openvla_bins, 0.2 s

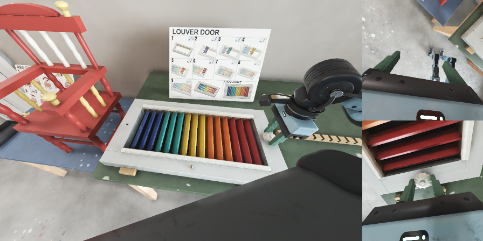R 304 53 408, 0 64 77, 13 -77 63, 39. L -396 123 197, 0 63 77, 96 -22 18, 110. Base. Camera 1259, 0 -64 -77

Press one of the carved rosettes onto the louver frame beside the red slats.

128 129 127 128 128 128 69 128 128 128 128 128 128 255 128 128 128
